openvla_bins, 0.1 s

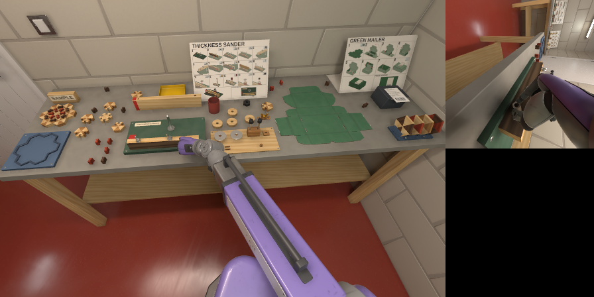R -152 -12 934, -3 -22 97, -99 11 -1, 0, tips 14 35 121, 16 61 122, 7 32 71, -8 28 64, -17 31 57. Base. Camera 780, 0 -60 -80

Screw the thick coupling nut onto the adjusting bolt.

128 128 128 129 153 109 0 128 128 128 128 128 128 128 128 128 128 128 128 128 128 128 128 128 128
